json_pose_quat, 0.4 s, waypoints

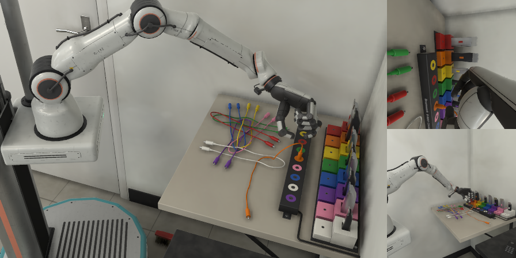R 850 -110 85, -5 -78 -63, 99 -10 5, 14, tips 24 42 154, 24 91 157, 9 62 105, -14 57 93, -30 55 84. Base. Camera 392 -1119 919, 8 79 -61, 100 -9 2
{"arm": {"position": [0.850, -0.110, 0.085], "rotation": [0.307, 0.677, 0.595, -0.305], "gripper": 0.014, "thumb": [0.024, 0.042, 0.154], "index": [0.024, 0.091, 0.157], "middle": [0.009, 0.062, 0.105], "ring": [-0.014, 0.057, 0.093], "little": [-0.030, 0.055, 0.084]}, "base": [0.000, 0.000, 0.000]}

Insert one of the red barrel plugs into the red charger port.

{"arm": {"position": [0.840, -0.082, 0.090], "rotation": [0.257, 0.799, 0.508, -0.192], "gripper": 0.013, "thumb": [0.024, 0.041, 0.155], "middle": [0.009, 0.061, 0.106], "little": [-0.030, 0.056, 0.084]}}
